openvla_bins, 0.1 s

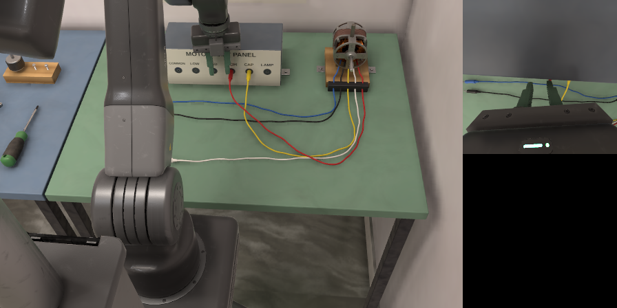R -30 -211 1221, 6 62 78, 100 -8 -1, 28. Camera 1699, -6 -63 -77

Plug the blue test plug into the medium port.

115 130 128 127 114 110 64
